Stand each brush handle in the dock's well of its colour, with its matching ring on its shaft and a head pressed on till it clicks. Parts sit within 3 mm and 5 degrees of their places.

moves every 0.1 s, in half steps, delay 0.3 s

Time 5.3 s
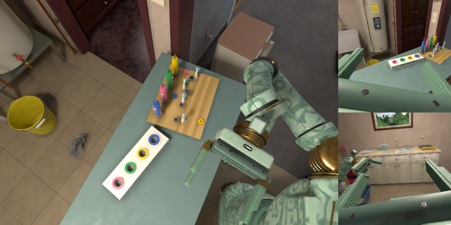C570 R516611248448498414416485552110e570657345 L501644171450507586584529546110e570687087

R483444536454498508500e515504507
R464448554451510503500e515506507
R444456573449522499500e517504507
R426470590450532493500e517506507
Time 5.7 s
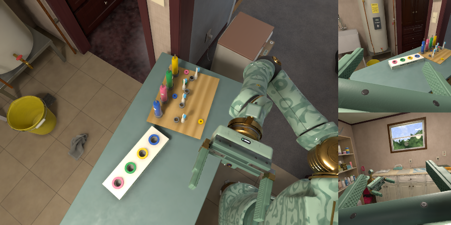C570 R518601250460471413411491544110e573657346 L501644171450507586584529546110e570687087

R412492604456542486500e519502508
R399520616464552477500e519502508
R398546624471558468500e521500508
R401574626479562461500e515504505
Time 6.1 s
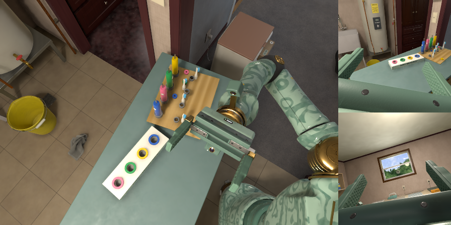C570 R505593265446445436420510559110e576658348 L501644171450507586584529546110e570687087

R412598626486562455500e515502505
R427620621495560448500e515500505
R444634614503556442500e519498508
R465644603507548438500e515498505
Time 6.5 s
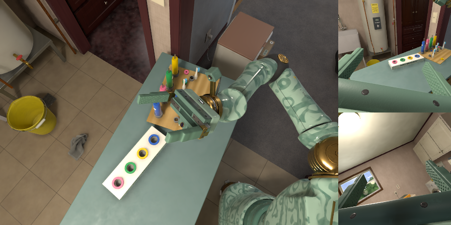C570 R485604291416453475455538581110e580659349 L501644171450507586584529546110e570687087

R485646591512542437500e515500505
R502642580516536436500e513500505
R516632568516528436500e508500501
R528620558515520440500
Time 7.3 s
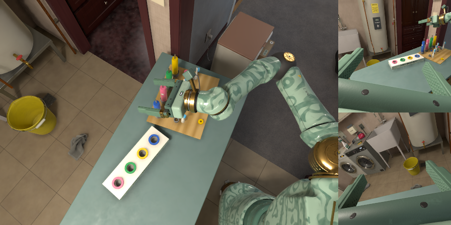C570 R478659328409531529537523590110e586659351 L501644171450507586584529546110e570687087

R527546517507502471500
R521530510506502481500
R513516506502500488500
R506506501
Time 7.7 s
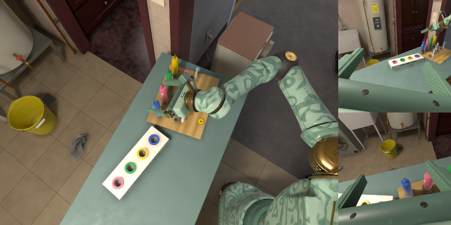C570 R485674333423553536545505589110e588659351 L501644171450507586584529546110e570687087

hold
hold
hold
hold
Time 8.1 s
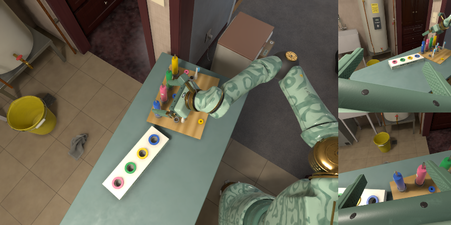C570 R487678335427558537545500589110e588659351 L501644171450507586584529546110e570687087

R500496500
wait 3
R504512501
R506526503500498500500
R505542507500486500500
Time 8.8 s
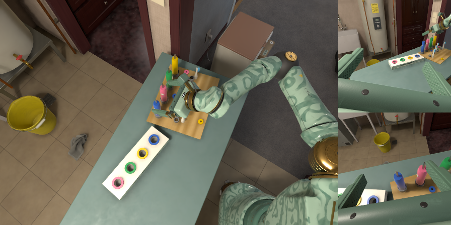C570 R487677335427557537545500589110e588659351 L501644171450507586584529546110e570687087

R505552507498474498460
R507554505498466498460
R506552503498466498460
R506552503498468500480
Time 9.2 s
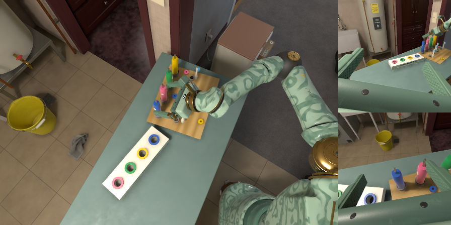C570 R488684335425558532539500592110e591659352 L501644171450507586584529546110e570687087

R504554503498472500500
R500544502500484500500
R494528501500494500500
R494514499
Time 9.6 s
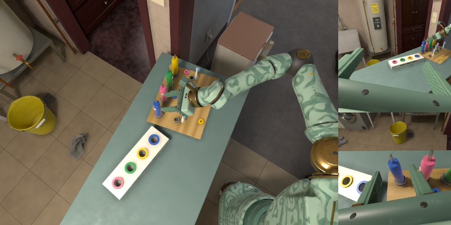C570 R489695336420559513517501599051e600658353 L501644171450507586584529546110e570687087

hold
hold
hold
R490506500
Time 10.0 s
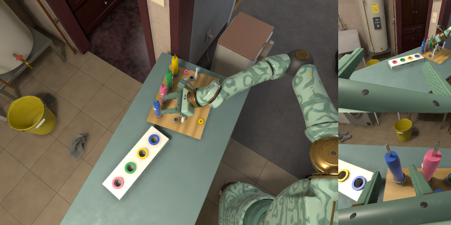C570 R488700336420559509512501599051e600659353 L501644171450507586584529546110e570687087

R477514502
R467524502
R463526503500498500500
R467524502
R473520503
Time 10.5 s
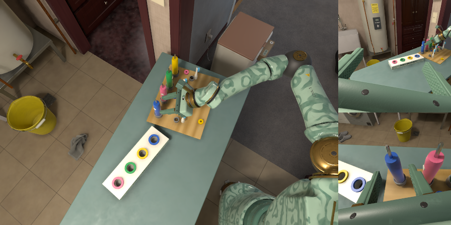C570 R486702337420559509512501599051e598660353 L501644171450507586584529546110e570687087

R484512501
R492506501
hold
hold
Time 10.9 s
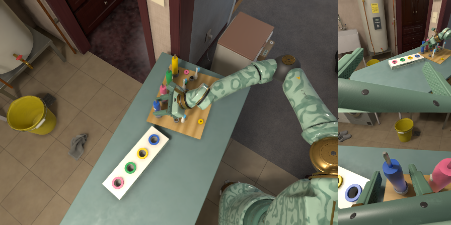C570 R479707337420559508511501599051e592664352 L501644171450507586584529546110e570687087

hold
R502498500500500500460
R502498500500500500460
R500498500500500500467
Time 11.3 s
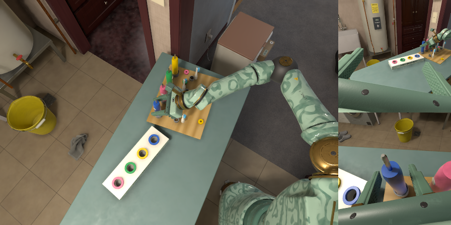C570 R477708337420559509511501599051e591665351 L501644171450507586584529546110e570687087

hold
R500492500
R500480500
R502456500
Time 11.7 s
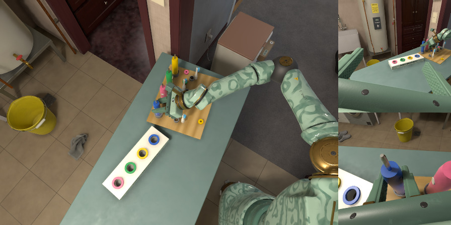C570 R478708337420559509511501599027e591665351 L501644171450507586584529546110e570687087

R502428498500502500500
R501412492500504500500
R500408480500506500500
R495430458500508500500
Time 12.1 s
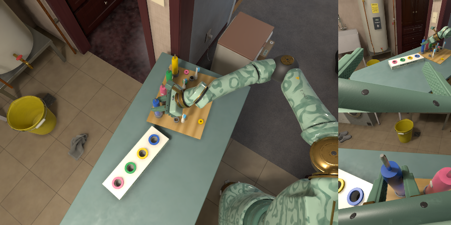C570 R478702337420559509511501599027e591664351 L501644171450507586584529546110e570687087

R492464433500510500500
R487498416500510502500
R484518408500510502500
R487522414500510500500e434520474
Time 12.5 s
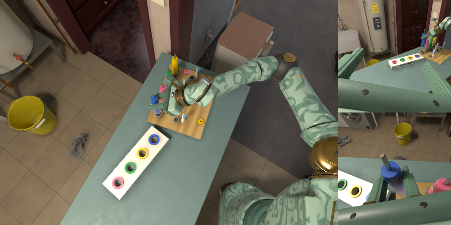C570 R477686331421560513516501599027e588661351 L501644171450507586584529546110e570687087

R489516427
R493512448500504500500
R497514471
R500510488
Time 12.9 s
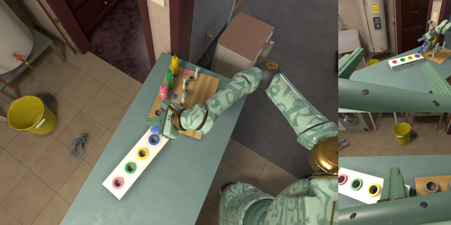C570 R474690314422559518523501597000e576665347 L501644171450507586584529546110e570687087

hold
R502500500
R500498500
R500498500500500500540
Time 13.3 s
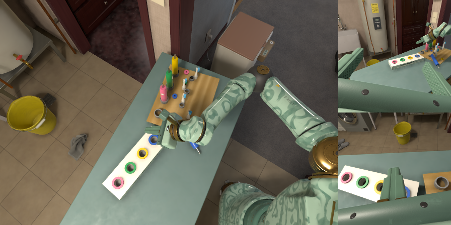C570 R473692308422559519524501597000e570667344 L501644171450507586584529546110e570687087

R500498500500500500540
R502500500500500500540
R502500500500500500514
hold
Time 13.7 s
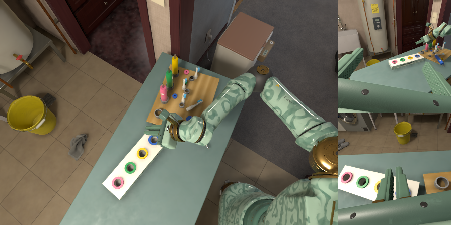C570 R473692308422559519524501597022e570667344 L501644171450507586584529546110e570687087

hold
hold
hold
hold
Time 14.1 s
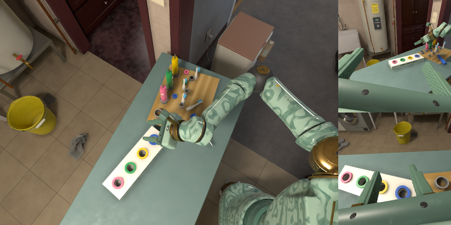C570 R473692308422559519524501597051e570667344 L501644171450507586584529546110e570687087

hold
hold
hold
R512500500498502500500
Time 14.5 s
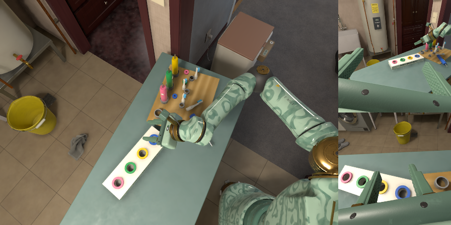C570 R473692308422559519524501597051e570667344 L501644171450507586584529546110e570687087

R524502502496504501500
R530504505486512501500
R528506505476518500500
R524506504472524499500
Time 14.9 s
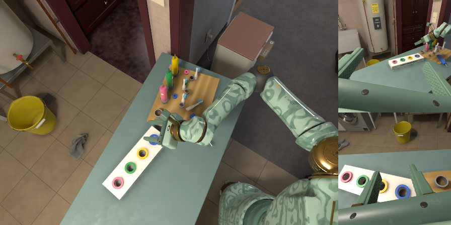C570 R475692308422560519525502597051e571667344 L501644171450507586584529546110e570687087

R522506504472524499500
R522506504472526499500
R520506504470526498500
R520506504472526499500
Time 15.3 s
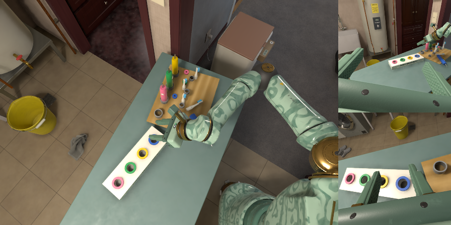C570 R480693309425563520538517591051e574667346 L501644171450507586584529546110e570687087

R520506504471526501500
R520506504471528501500
R520506504472528499500
R520506504474528499500
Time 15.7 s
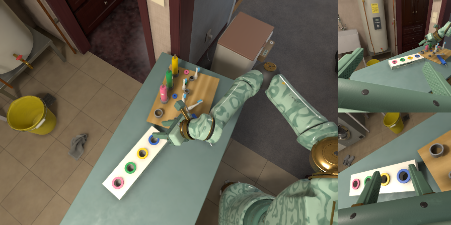C570 R484695310429567520554534577051e576667347 L501644171450507586584529546110e570687087

R520506504474528499500
R518506503474528499500
R518506503474530499500
R518506501474530499500
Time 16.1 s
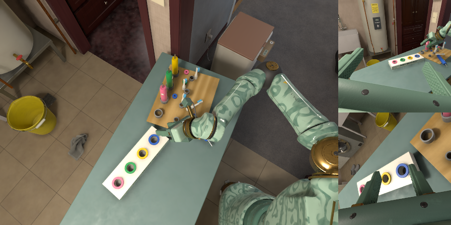C570 R488696310432571520567548556051e578667348 L501644171450507586584529546110e570687087

R518506501476530500500
R518506503476530500500
R518506503476530500500
R518506503476530500500
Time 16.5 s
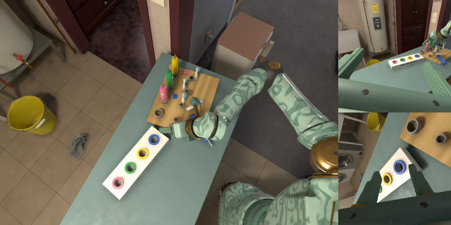C570 R492698311437575520577556530051e579667348 L501644171450507586584529546110e570687087

R518506501478532500500
R518506501478532500500
R516506501478532500494
R518504503478532500500
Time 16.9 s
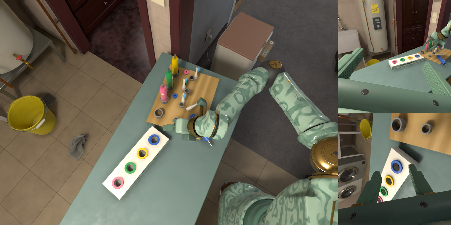C570 R495699312442579520581559503051e580666348 L501644171450507586584529546110e570687087

R518504501478532500500
R518504501478532500500
R518506501480534498500
R518506501480534498500
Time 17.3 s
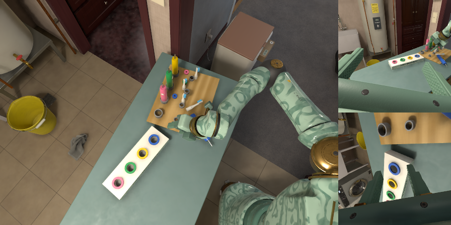C570 R499700312446582520578557474045e581666349 L501644171450507586584529546110e570687087

R516506501480534500500
R518504501480534500500
R518504501482534499500
R518504501482534499500
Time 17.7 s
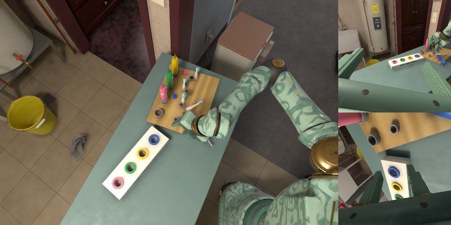C570 R502702312452585520568551448045e582665349 L501644171450507586584529546110e570687087

R516506499482534499500
R518506499482536501500
R518506501484536501500
R518504501484536499500
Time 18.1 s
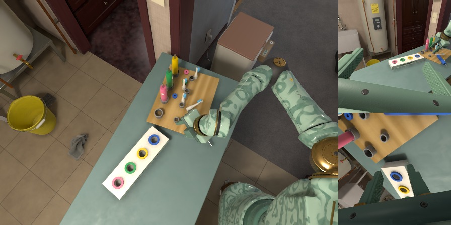C570 R506703312457588520553543426045e582664349 L501644171450507586584529546110e570687087

R518504501484536499500
R518504501486536499500
R518504499486536499500
R518504499486536499500
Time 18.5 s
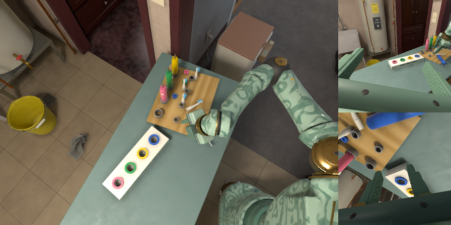C570 R510704312462590520531532411045e583664350 L501644171450507586584529546110e570687087

R518504501486536499500
R518506501486536499500
R518506499488536500500
R518504499488536500500
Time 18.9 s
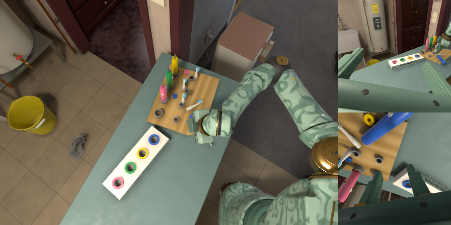C570 R513705312467592520506523403045e584663350 L501644171450507586584529546110e570687087

R518504499488538500500
R520504500488538498500
R518506499490534498500
R512504500494522499500
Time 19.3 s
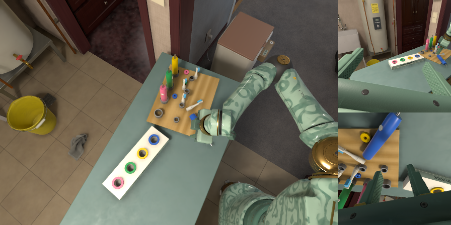C570 R517706312472594519481514403045e585662350 L501644171450507586584529546110e570687087

hold
hold
hold
R508500501496514501500
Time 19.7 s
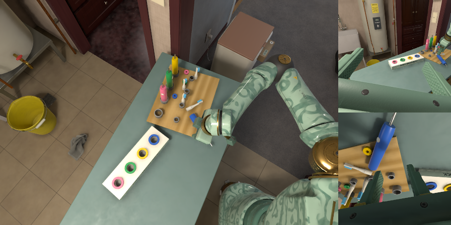C570 R520707312477596518461508408045e585662351 L501644171450507586584529546110e570687087

R516504501492530501500
R520506500492538501500
R520506500492538499500
R520508500492540499500
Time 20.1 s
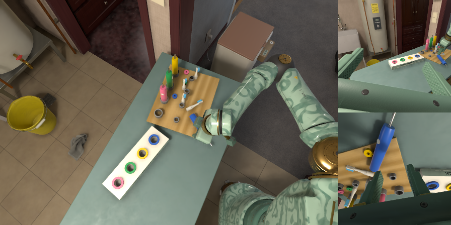C570 R521707312478596518455507411045e586661351 L501644171450507586584529546110e570687087

R520510502492540499500
R520512502494538499500
R518512501494538499500
R516516503494536499500
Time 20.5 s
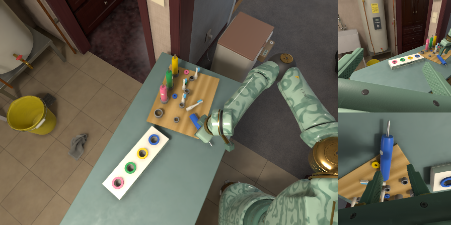C570 R525709312484597518432502427045e587661351 L501644171450507586584529546110e570687087

R513522505494532499500
R507526505496520499500
R503526505
R500516502
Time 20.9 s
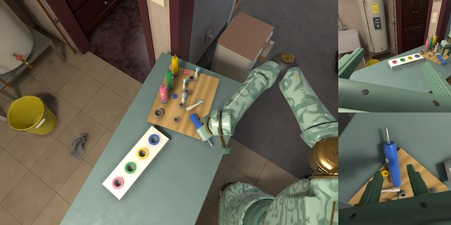C570 R528712313489598517415500447045e588661351 L501644171450507586584529546110e570687087

hold
hold
hold
R497510506502500500500
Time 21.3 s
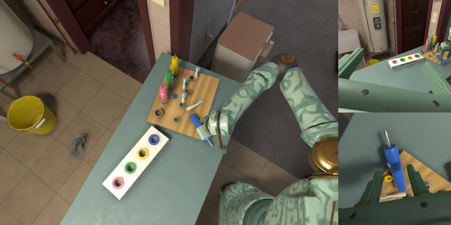C570 R529717314491598517412500453045e589662351 L501644171450507586584529546110e570687087

R494522513502498500500
R493534515502498500500
R493540515
R494538509
R497530506
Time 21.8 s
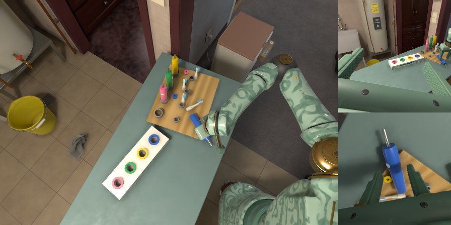C570 R528720315491598518412500452045e589663351 L501644171450507586584529546110e570687087

R499518504
R500510502
hold
hold
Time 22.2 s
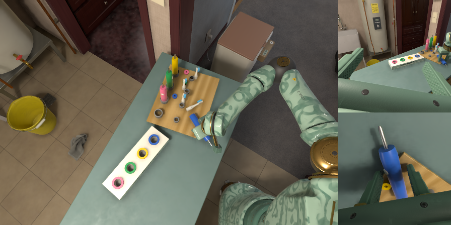C570 R527727317491598518412500452045e589665351 L501644171450507586584529546110e570687087

hold
R502498500500500500460
R502498500500500500460
R500498500500500500464
hold
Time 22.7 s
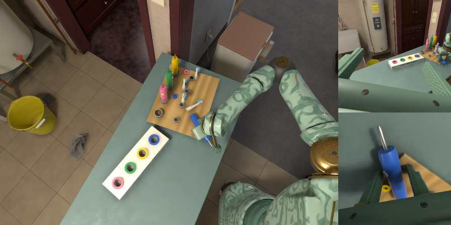C570 R527728317490598518412500452045e589665351 L501644171450507586584529546110e570687087

R500490500
R500476500
R500464500502494502500
R498458500504486503500
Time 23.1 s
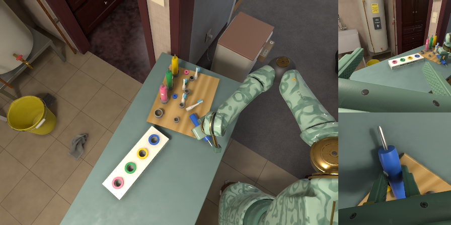C570 R527728317491598518412500452026e589665351 L501644171450507586584529546110e570687087

R494460501504478503500
R492468501506470503500
R487474502508464503500
R486478501509462504500
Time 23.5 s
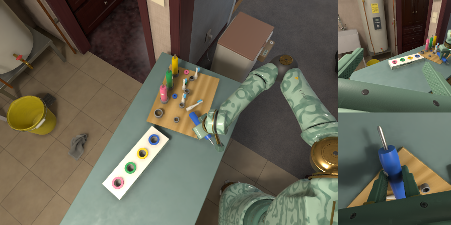C570 R526721317488598519416500446026e590663351 L501644171450507586584529546110e570687087

R486480501509462504500
R484482499511462504500
R484482501511462504500
R482484499511464504500
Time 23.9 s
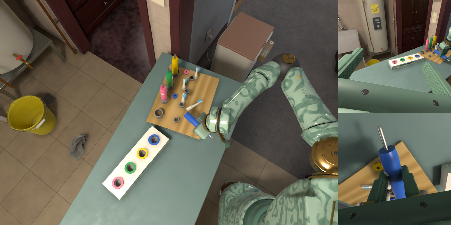C570 R524716318481596520432502426026e590662352 L501644171450507586584529546110e570687087

R482484501511464504500
R482486499513464505500
R482486499515464505500
R482486499515464505500
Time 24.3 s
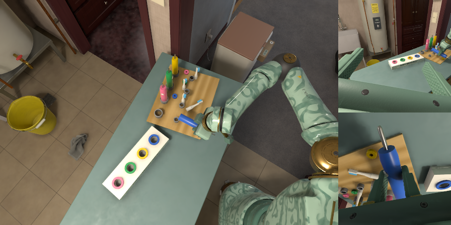C570 R520713318473594521454507411026e591662352 L501644171450507586584529546110e570687087

R482486499516464503500
R484486499516464503500e500492500
R484486499516466503500
R484486499518466503500
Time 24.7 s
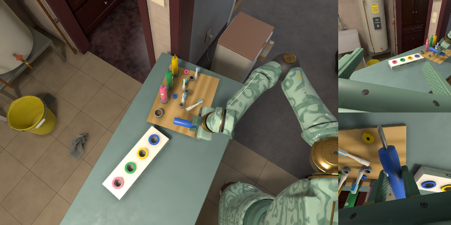C570 R516710318464591522479515403026e591662352 L501644171450507586584529546110e570687087

R482488497518466503500
R482488497520466504500
R484486499520466504500
R484486499520466504500
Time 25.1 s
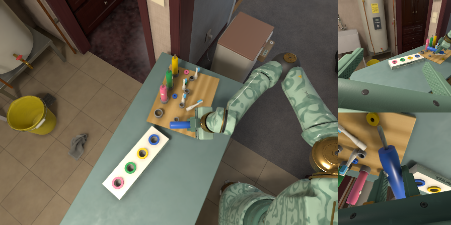C570 R512708317457587523503527404026e590661352 L501644171450507586584529546110e570687087

R484486499520468504500
R484488497522468502500
R484488497524468502500
R482488497524468502500
